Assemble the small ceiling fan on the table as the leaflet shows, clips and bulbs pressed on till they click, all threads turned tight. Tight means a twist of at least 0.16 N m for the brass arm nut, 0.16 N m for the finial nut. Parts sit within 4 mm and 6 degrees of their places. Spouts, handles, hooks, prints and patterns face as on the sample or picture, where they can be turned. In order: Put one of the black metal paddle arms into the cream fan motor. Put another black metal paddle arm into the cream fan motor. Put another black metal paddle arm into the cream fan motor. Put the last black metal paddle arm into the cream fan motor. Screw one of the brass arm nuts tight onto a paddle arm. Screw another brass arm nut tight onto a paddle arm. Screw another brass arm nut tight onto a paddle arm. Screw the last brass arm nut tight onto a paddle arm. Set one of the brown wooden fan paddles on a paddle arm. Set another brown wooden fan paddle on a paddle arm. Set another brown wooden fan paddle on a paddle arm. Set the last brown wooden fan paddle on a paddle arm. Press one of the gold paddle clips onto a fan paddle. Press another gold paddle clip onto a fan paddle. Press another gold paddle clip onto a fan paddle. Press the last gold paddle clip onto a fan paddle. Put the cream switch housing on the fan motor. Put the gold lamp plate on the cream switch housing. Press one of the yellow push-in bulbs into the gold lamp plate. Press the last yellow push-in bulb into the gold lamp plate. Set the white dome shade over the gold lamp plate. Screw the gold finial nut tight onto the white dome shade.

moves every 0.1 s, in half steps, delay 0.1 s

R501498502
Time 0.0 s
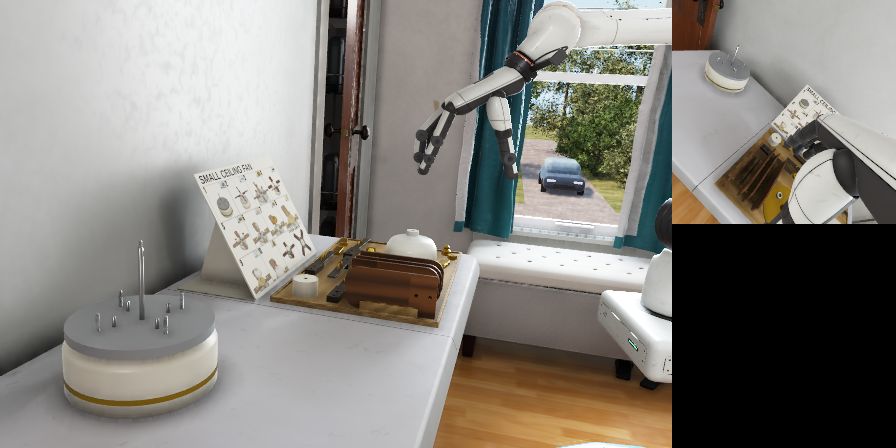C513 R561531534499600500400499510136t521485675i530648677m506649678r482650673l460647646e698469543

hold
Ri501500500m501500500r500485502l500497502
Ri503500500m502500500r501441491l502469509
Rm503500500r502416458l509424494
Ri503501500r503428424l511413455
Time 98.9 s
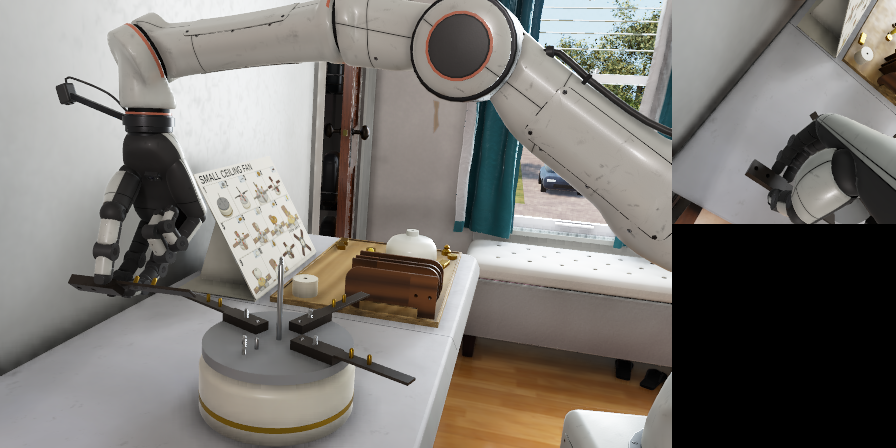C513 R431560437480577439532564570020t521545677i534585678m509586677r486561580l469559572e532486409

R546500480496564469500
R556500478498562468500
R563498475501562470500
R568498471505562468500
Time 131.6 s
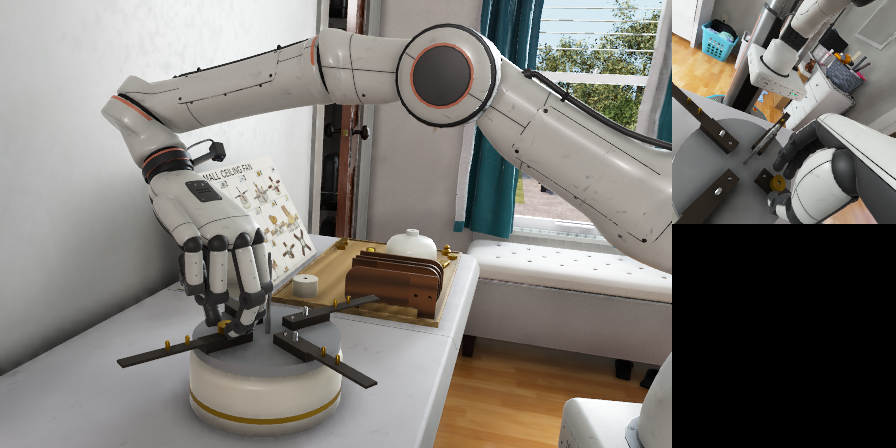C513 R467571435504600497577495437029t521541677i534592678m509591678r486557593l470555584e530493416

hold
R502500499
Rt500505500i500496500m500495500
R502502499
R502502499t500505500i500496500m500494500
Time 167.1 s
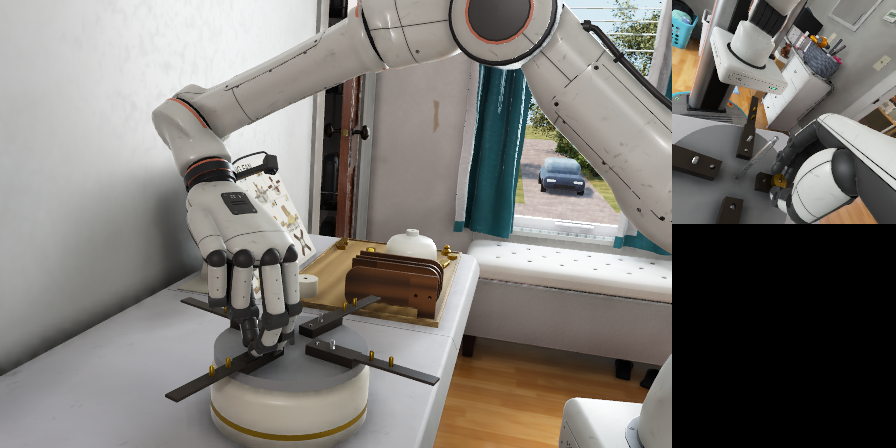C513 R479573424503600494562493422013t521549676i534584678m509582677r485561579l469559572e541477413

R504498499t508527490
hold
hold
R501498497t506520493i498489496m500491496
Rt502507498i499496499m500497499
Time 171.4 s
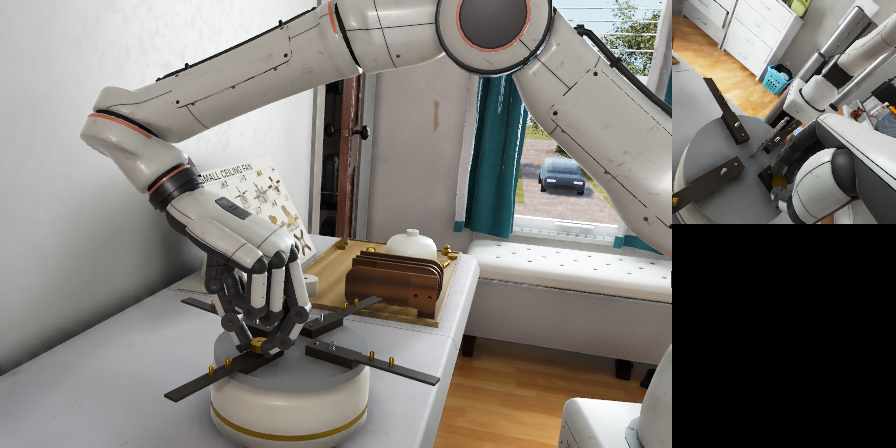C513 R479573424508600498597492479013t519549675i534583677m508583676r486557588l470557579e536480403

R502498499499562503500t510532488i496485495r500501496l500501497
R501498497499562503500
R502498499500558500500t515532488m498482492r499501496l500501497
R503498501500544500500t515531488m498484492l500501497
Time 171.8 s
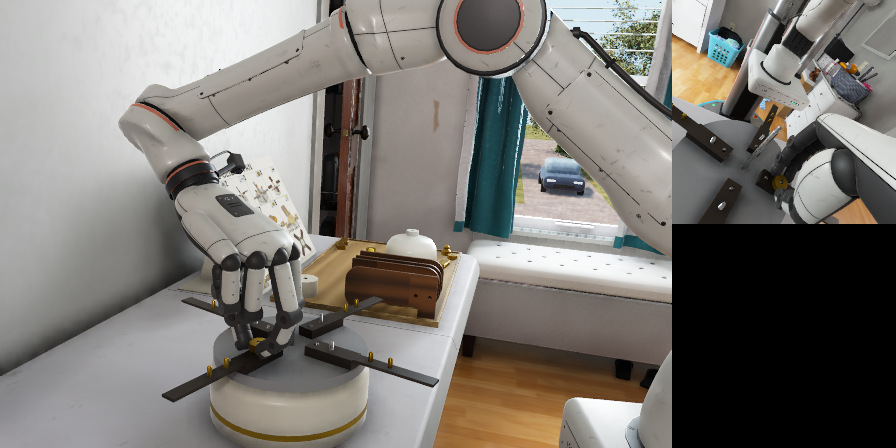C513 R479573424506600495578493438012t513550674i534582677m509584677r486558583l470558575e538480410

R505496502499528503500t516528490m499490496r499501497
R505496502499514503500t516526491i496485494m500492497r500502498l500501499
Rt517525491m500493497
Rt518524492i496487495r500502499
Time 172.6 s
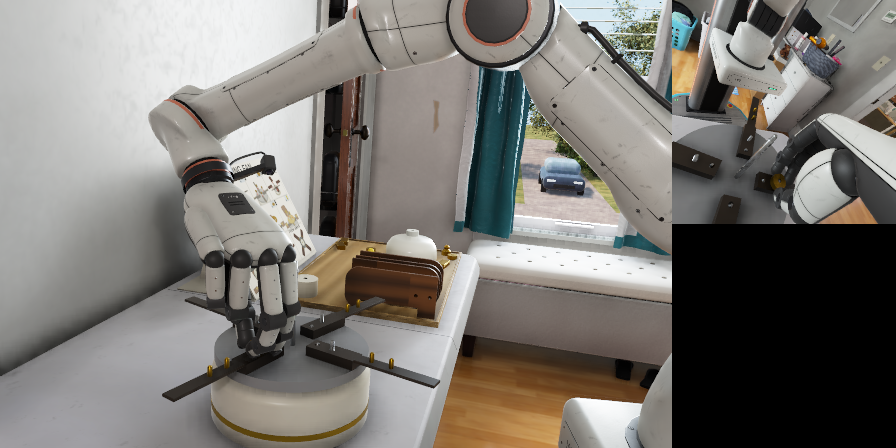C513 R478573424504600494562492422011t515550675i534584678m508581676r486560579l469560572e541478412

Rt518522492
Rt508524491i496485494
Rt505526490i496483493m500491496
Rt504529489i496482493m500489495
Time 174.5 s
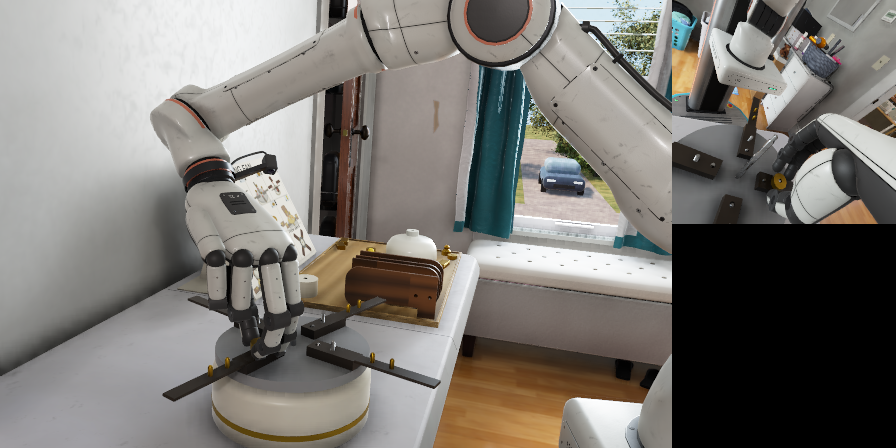C513 R479573424504600494562492422026t523543677i534590678m509590677r486557587l469557579e541478413

hold
Rr500500503l501500502
Rr500500503
Rr500500503
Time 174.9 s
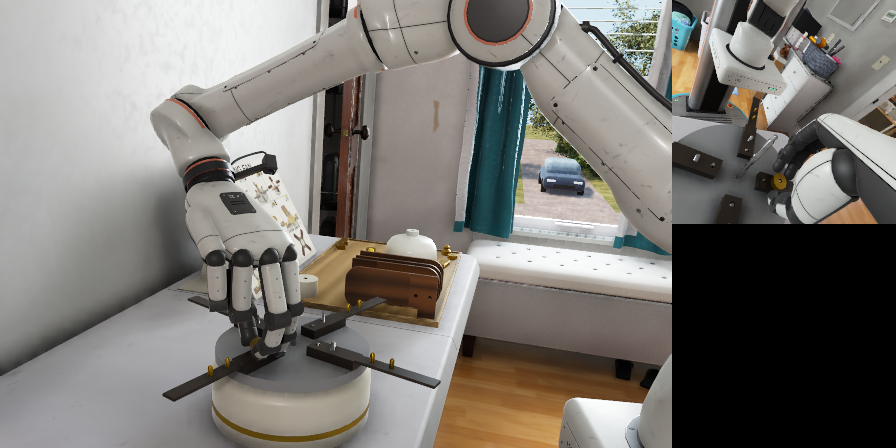C513 R479573424504600494562492422027t522542676i534591678m509590677r486557591l470556584e541478413

Rr500500502
R502498499500492500500
R502498499500478500500
R501500497500454500500
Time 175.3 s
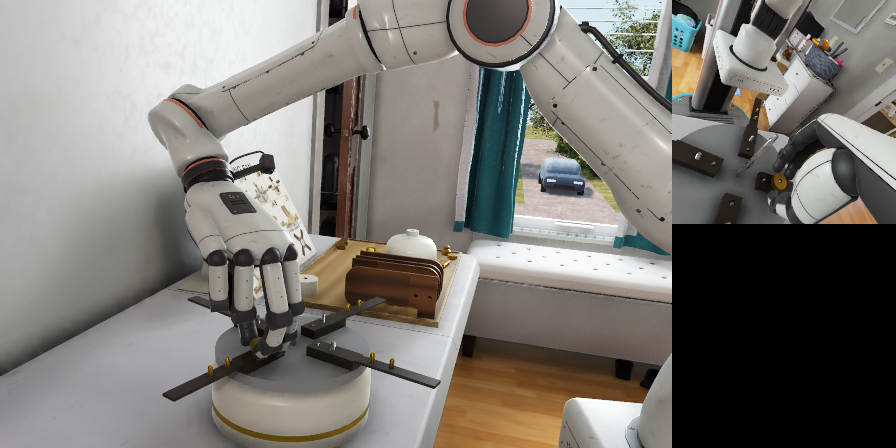C513 R479573424504600494565493425027t522543676i534591678m509590677r486557593l470556585e541478412

R501500497500428500500
R500498496500416500500
R500496496502418499500
R502498495502432499500
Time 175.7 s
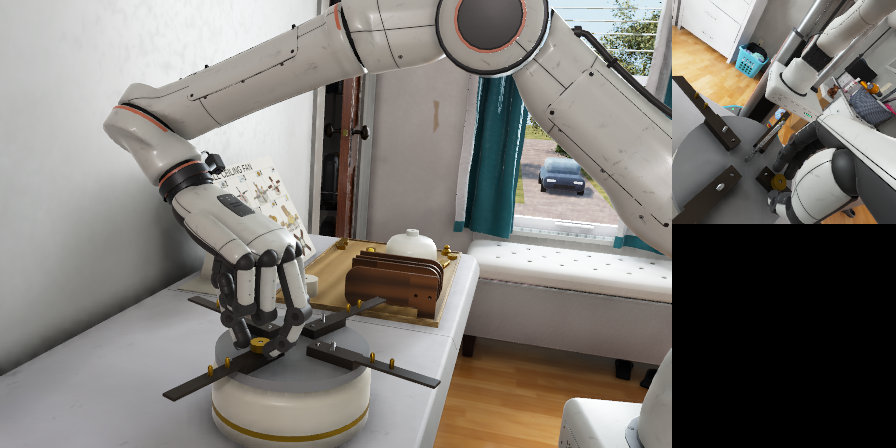C513 R479573424506600496594493468027t522542676i534590678m509590677r486557593l470556585e537480407

R503498497501456497500
R502498499501476497500
R500498500502490499500
hold
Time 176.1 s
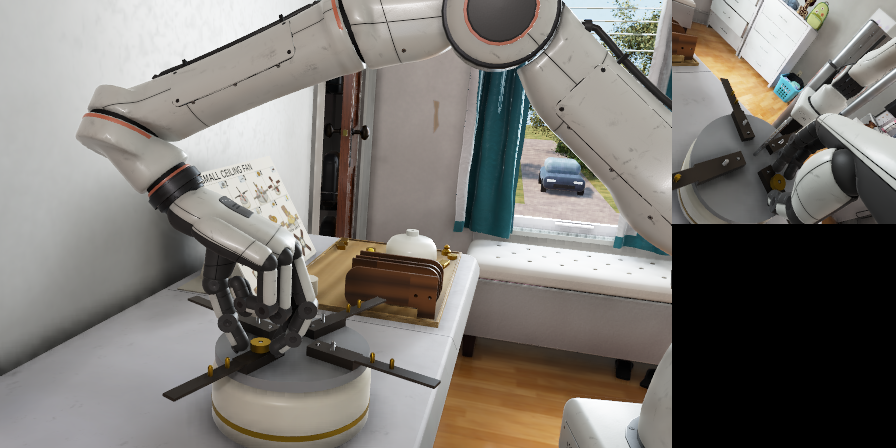C513 R479572424508600498600492497027t522543676i534590678m509590677r486557593l470556585e536479401

hold
Rt500502500i500497500m500498500
R502500499t500504500i500494500m500496500
R503502501
Rt499504500i500494500m500496500
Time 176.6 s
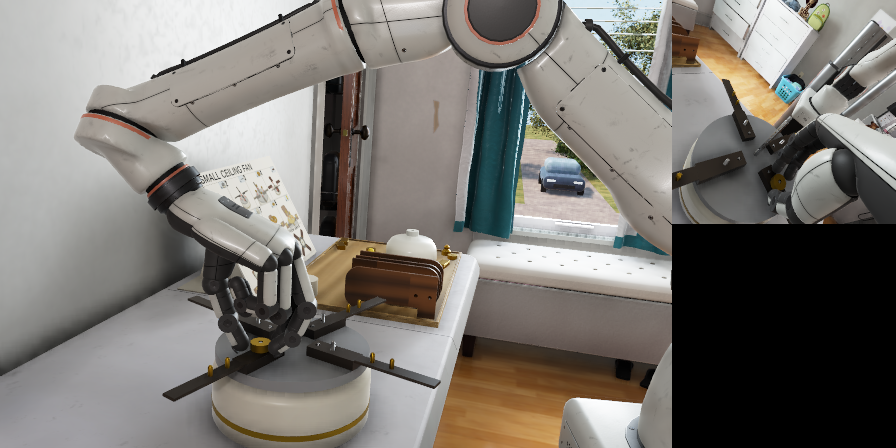C513 R479572424508600499600492497023t522544676i534588678m509589678r486557593l470556585e536479400

Rt499504500m500496500
R502500499500502500500t500499500m500496501
R502502499500514500500t501514496i498493497m500495498r500500499l500500498
R503502501500526500500t503528490i497486495m500490495r500500496l500500496
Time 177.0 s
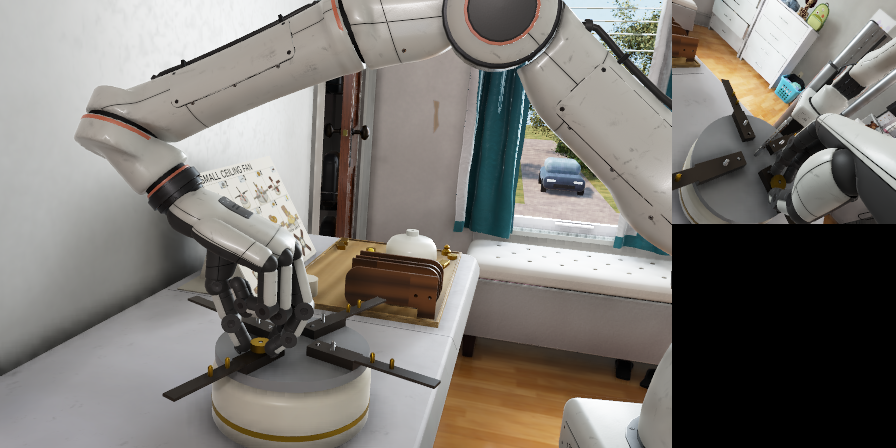C513 R479572424508600499600492496017t521546677i534584679m509584678r486557593l470556585e536479400

R501500502500542500500t504534487i496484494m499488493l501500496
R503500501498556501500t505532488r500500496l501501496
R503500501499562503500t507532488i497483494m499486493r500500496l501501496
R504498499499562503500i497484494r500500496
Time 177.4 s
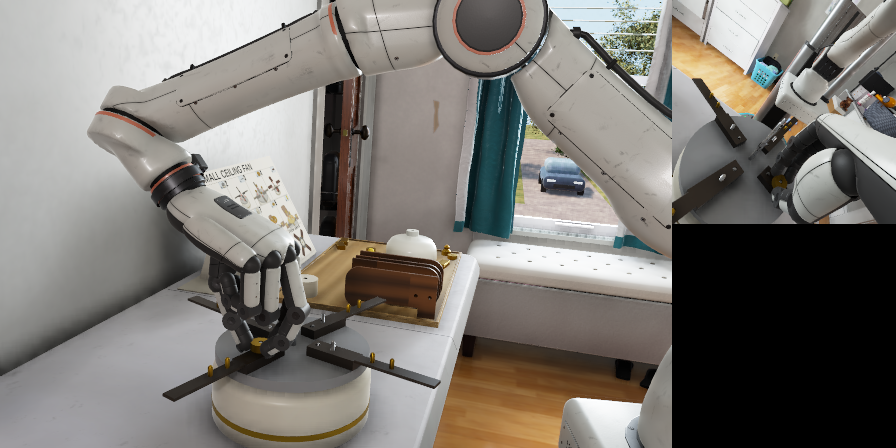C513 R479573424508600498594492467012t517549676i534582678m508584677r486557589l470556581e536481405

R503498497499562503500t512529489i497486495r500501496l500501497
R501498497499556503500t515527490i497490496m500485493r499501496l500501497
R501498497499546503500t517525492i497491497m500486494r499501496l500501497
R502498499499530503500t519523493i497492497r499501496l500501497
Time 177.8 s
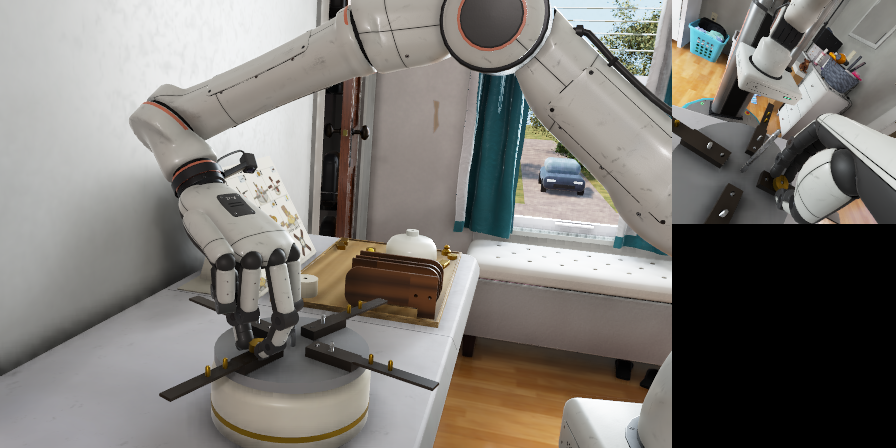C513 R479573424506600496572493431011t511550675i534579677m508586678r486557584l470558576e539479411

R502498499498516501500t520523493m499486494l500501497
Rt520521494i497492497r500502498l500501498
R503498501499502503500t520520494i498492497m498487494r500502499
Rt519519494r500502499
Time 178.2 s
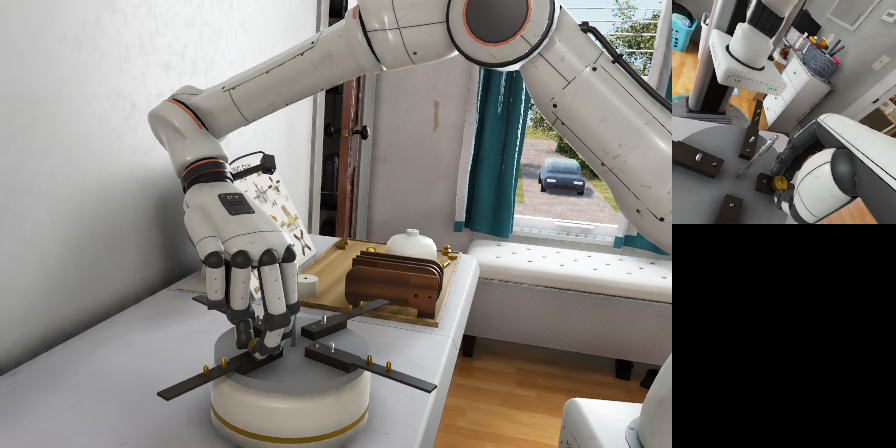C513 R479573424505600494562492422014t513549675i534581678m510586678r486558580l469559573e541478412

Rm499488495r499502499
Rt516521494i497487496m500497499
Rt516524492i496484494m500496498
Rt516525492
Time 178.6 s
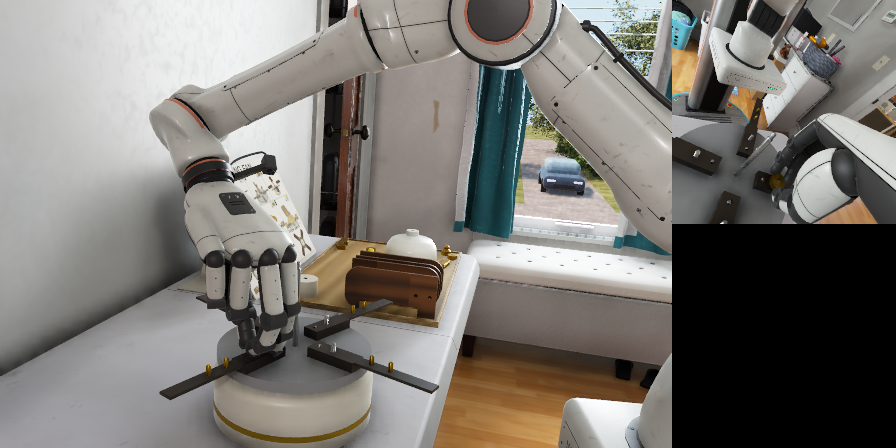C513 R479573423504600494562493422012t518549676i535584679m508579675r485561579l469559572e541478412

Rt516523492m500496498
Rt515522493i496485495m500497499
hold
hold
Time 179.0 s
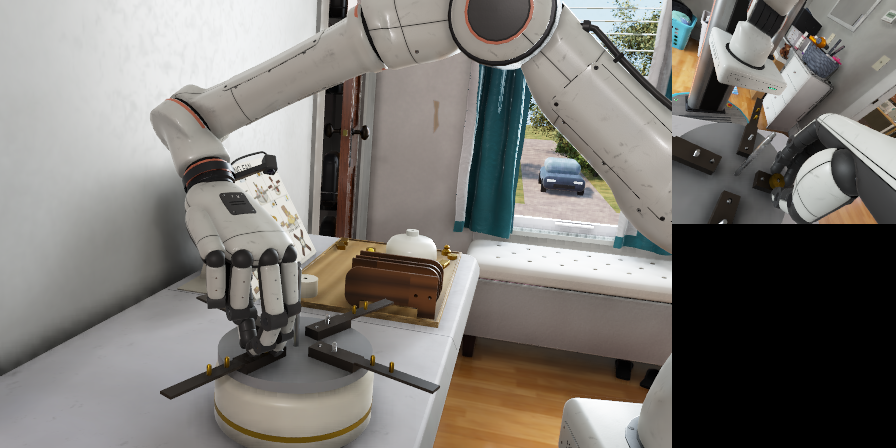C513 R479573424504600494562493422011t518549676i535584679m508579675r485561579l469559572e541478412

Rt511515496i497489496m500498499
Rt503504499i499497499m500499500
Rt500499500i500501500m500501500
Rt500499500
Rt501498500i500502500m500502500
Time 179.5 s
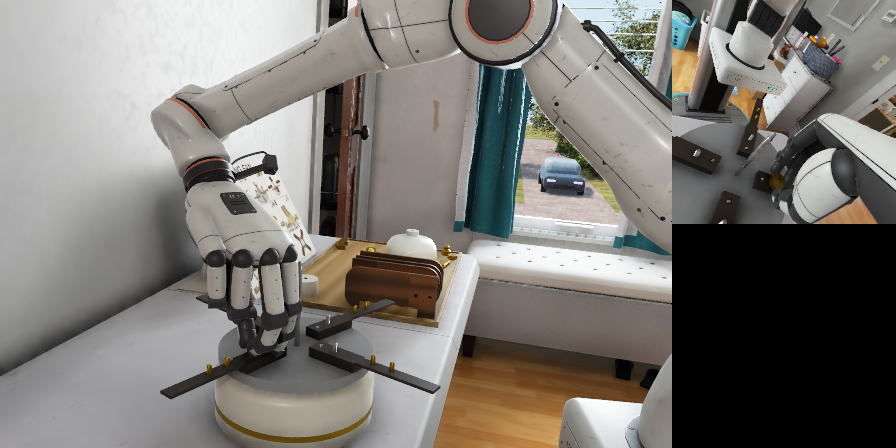C513 R479573424504600494562493422014t517548676i535586679m508580676r485561579l469559572e541477412

Rt501498500i500502500m500503500
Rt502495500i499507499m500507500r500499502l500499502
Rt503495500i499505499m500509501r500499505l501497504
Rt503497500i499503499m501508502r500498505l501497508
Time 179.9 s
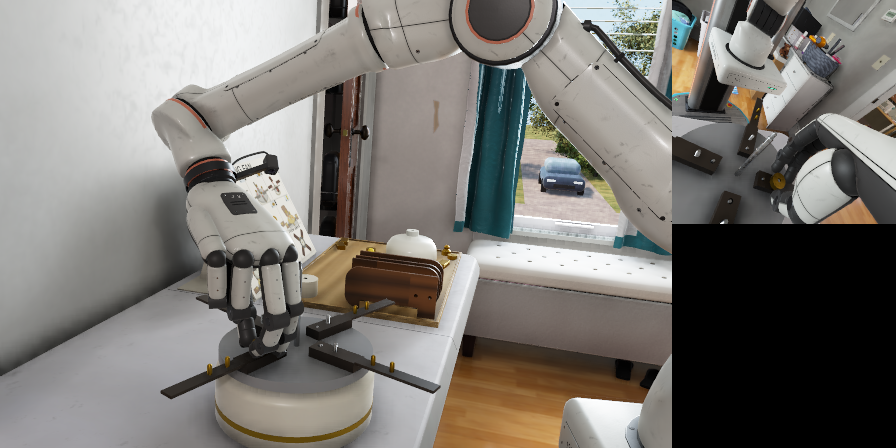C513 R479573424504600494561493421023t518544676i535590678m508585676r485560580l468559573e541477412

Ri499499500m501503502r500498509l501499505
Rr500499506l501500503
Rr500500505l501500502
Rt501500501r500500503l500500502
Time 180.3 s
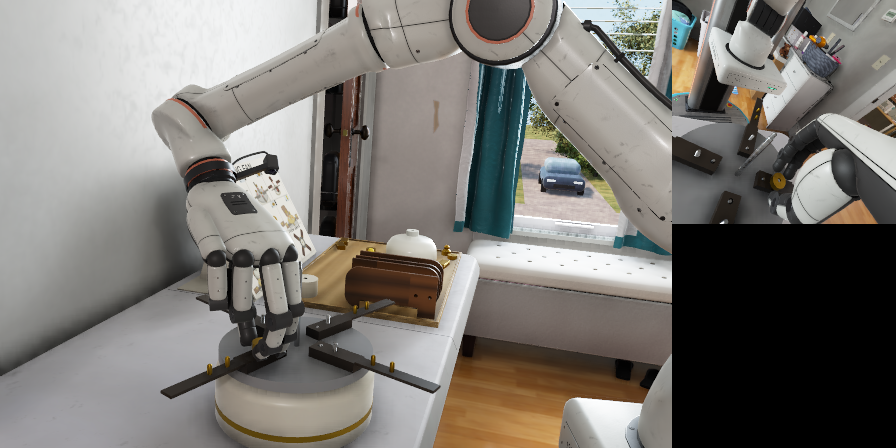C513 R479573424504600494561493421027t520542676i534591678m509590678r486558589l469557580e541477412

Rr500500503l500500502
Rr500500503l500500502
Rr500499502l501500502
hold
Rt500499500i500501500m500501500l501499501
Rl501499501
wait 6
R503496501
R502480499
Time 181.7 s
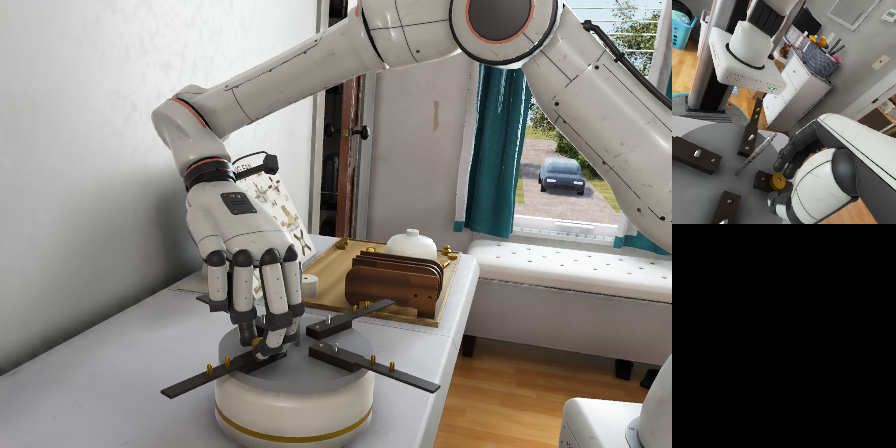C513 R479573424504600494561493421029t521541677i534591678m509591678r486557594l470556584e541477412

R501464502
R500454504501498502500
R493454514502492506500
R472464539504482516500
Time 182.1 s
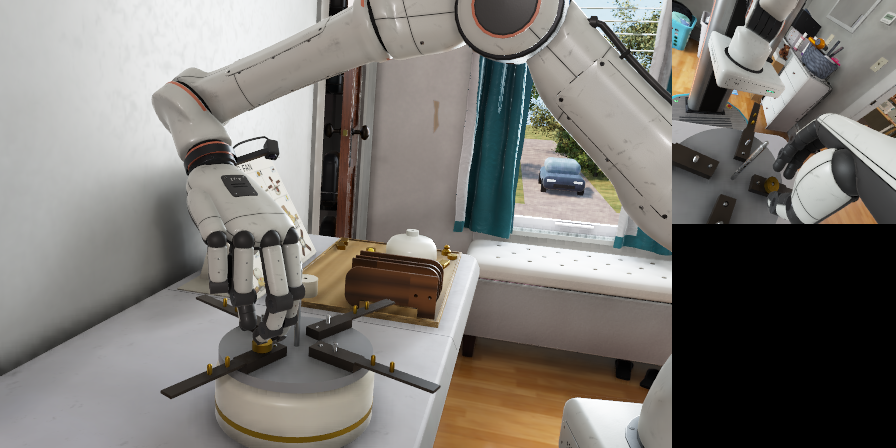C513 R479566425503600494562493422029t521541677i534592678m509591678r486557594l470556584e543476412

R451474562507474523500
R435486580508468525500
R424492586510464526500
R424498590513460527500
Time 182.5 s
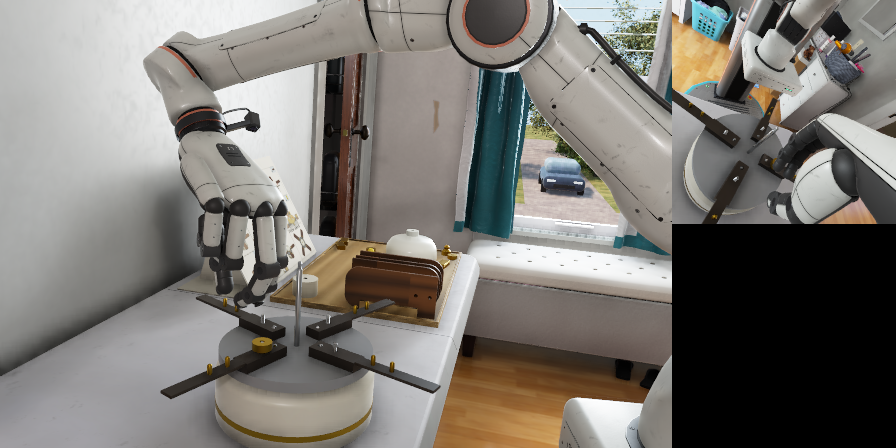C513 R468560437489599497575506434029t521541677i534592678m509591678r486557594l470556584e540480415

R435502590514458529500
R463506586516452530500
R491508576518450529500
R515512565520448529500
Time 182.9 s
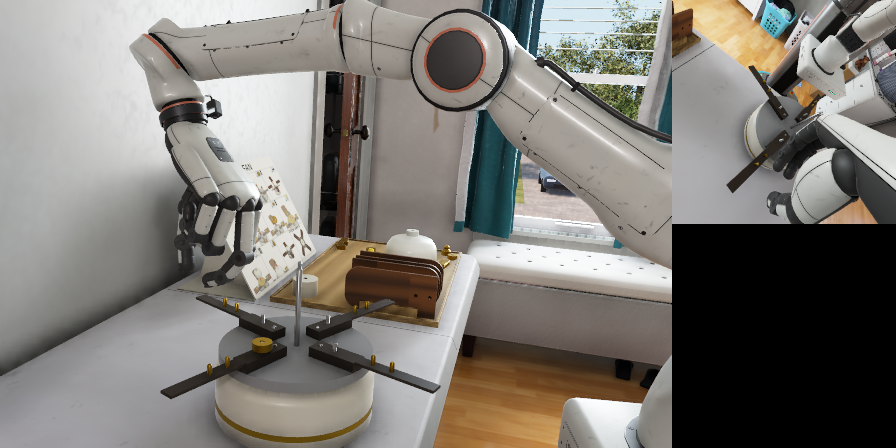C513 R454561456471596499589527463029t521541677i534592678m509591678r486557594l470556584e535488419

R526524561520450524500
R517532549516460519500
R503540540513470512500
R498540522509484505500
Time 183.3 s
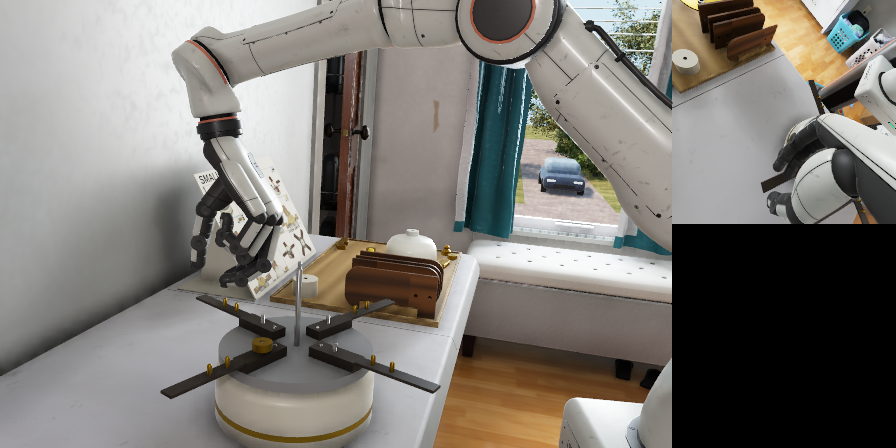C513 R456565469455589497589545499029t521541677i534592678m509591678r486557594l470556584e545476417

R500534504
R497520493
R494508490
R494500490
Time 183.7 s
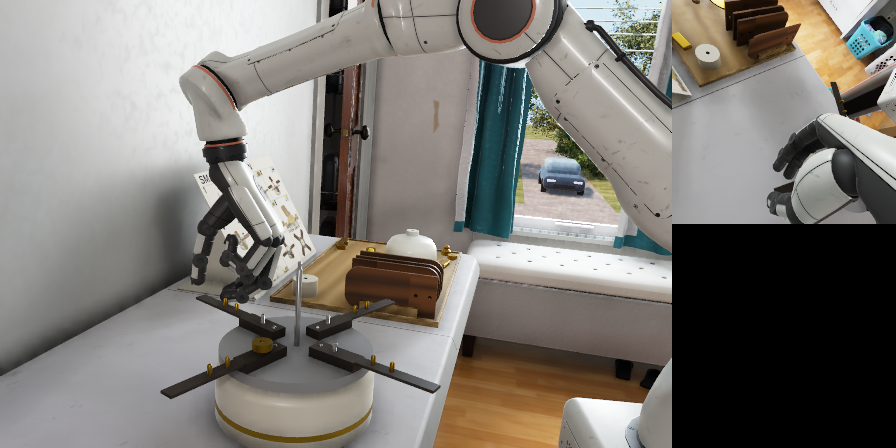C513 R455572471453588496588547507029t521541677i534592678m509591678r486557594l470556584e545477418

R497498493
hold
hold
hold
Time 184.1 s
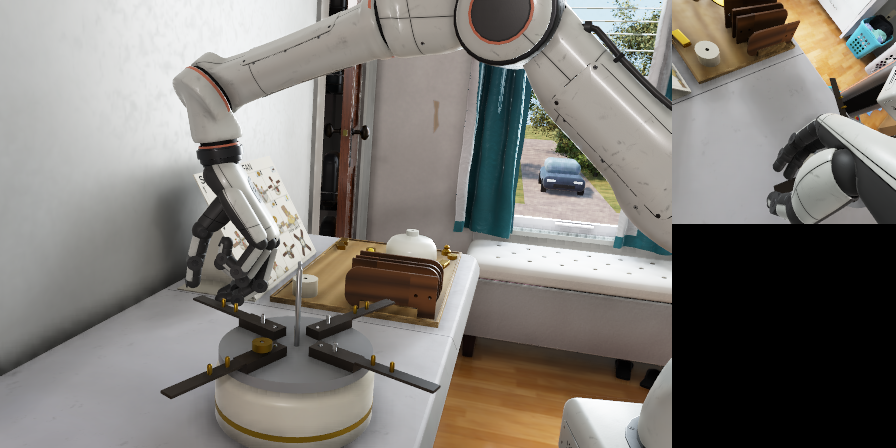C513 R454573470454588497588547507029t521541677i534592678m509591678r486557594l470556584e544477417

R507490506
R511478511
R511464513499498503500
R510460513499492503500
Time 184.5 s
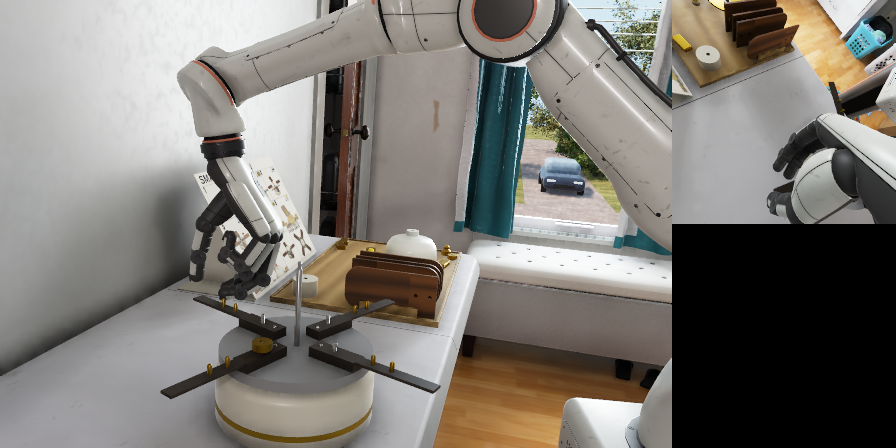C513 R456570472453588497588547507029t521541677i534592678m509591678r486557594l470556584e545476417

R512466532496474506500
R519476555492456512500
R529486579492442518500
R532492591494434522500
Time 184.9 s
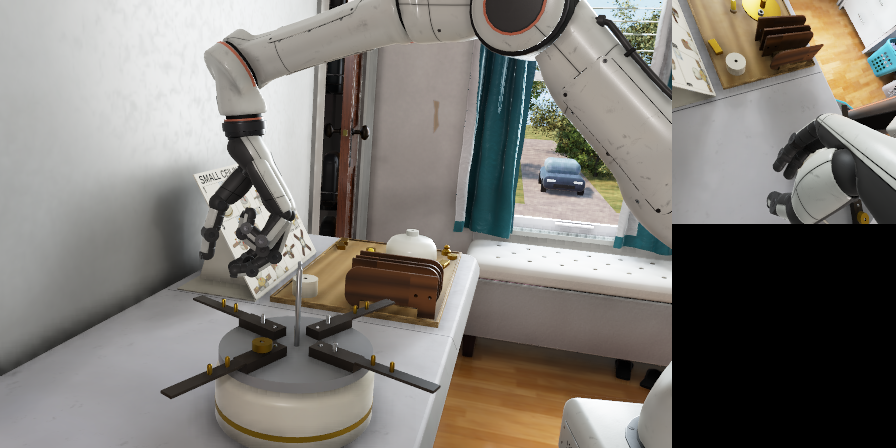C513 R459563480450585482581553525029t521541677i534592678m509591678r486557594l470556584e549474420

R531496595498428522500
R529498596502428523500
R528500592507430523500
R530504593512430525500
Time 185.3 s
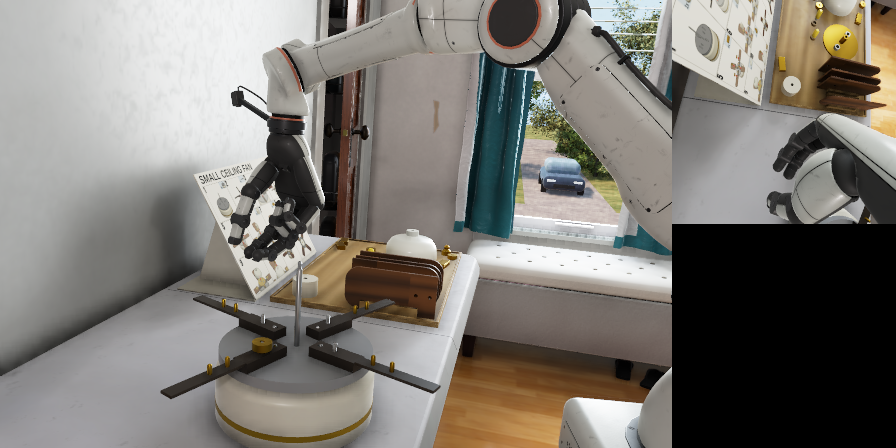C513 R465562498456577454548564560029t521541677i534592678m509591678r486557594l470556584e554477431

R530504592518432525500
R530504592524432523500
R526506589528434521500
R527508586531436520500
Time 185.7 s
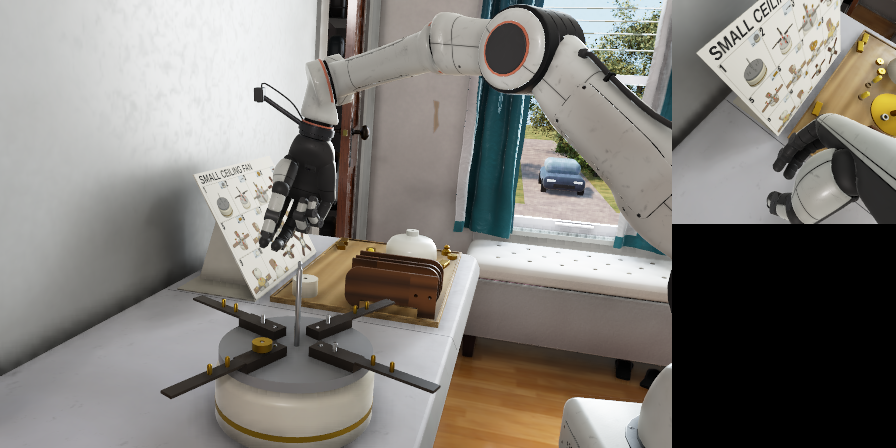C513 R472564518471578444500558581029t521541677i534592678m509591678r486557594l470556584e557484442

R528510588537438518500
R529512585541440516500
R529518583544442513500
R529522583549444509500
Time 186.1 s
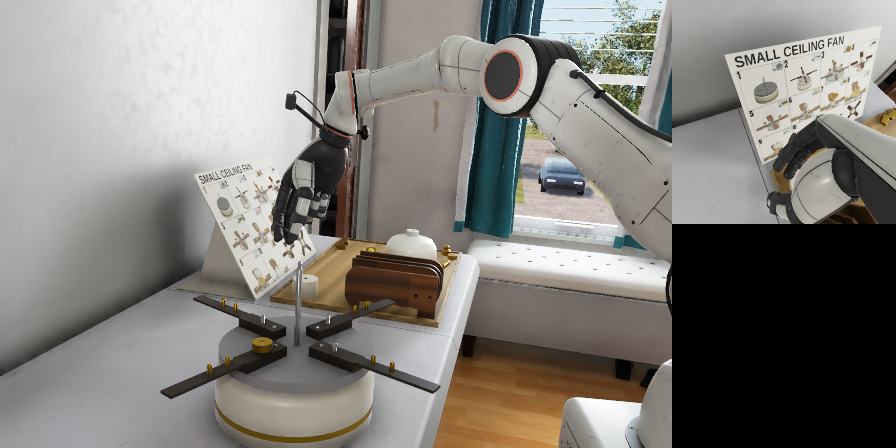C513 R480567537487589456454534582029t521541677i534592678m509591678r486557594l470556584e561491451

R530532581551448504500
R527540573550454502500
R523550560545464499500
R517550543533474498500
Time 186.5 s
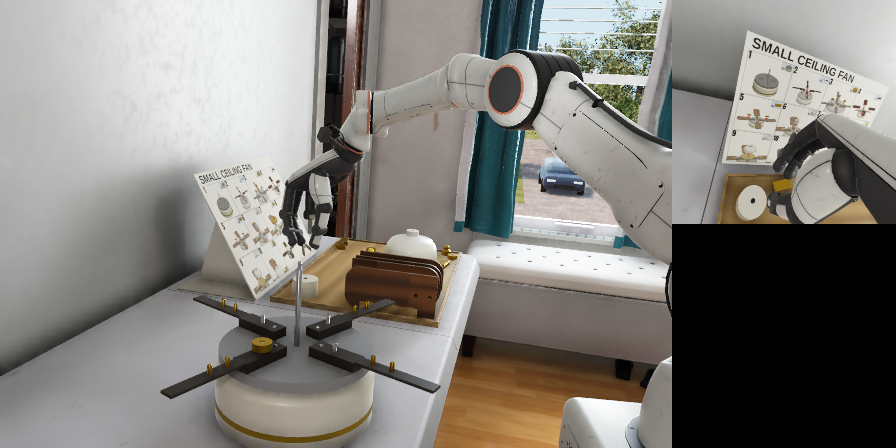C513 R486576556498599487424507565029t521541677i534592678m509591678r486557594l470556584e564495456

R511542523521486498500
R506532509511494500500
R502516499
hold
